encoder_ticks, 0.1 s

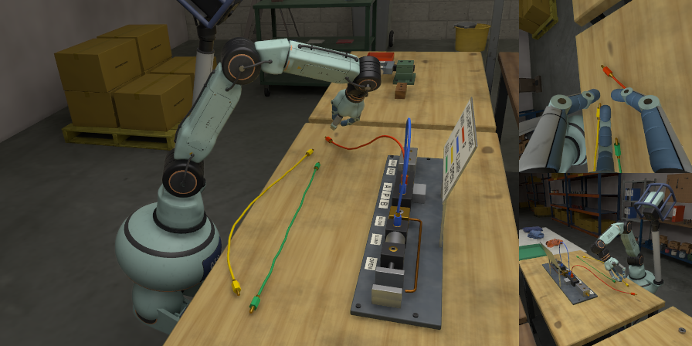R joints -23 13 82 33 86 61, 382 307 104, -41 49 -77, 56 -53 -64, 20, tips 0 -18 147, 16 9 147, -16 9 147. Torso joints 59. Base. Camera 639 -1170 706, -30 84 -46, 95 30 -8
1787,2199,2985,2420,3021,2748,20,0,-18,147,16,9,147,-16,9,147,59,0,0,2048

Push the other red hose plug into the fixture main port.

1774,2234,3037,2490,2972,2752,21,0,-18,147,16,10,147,-16,9,147,59,0,0,2048
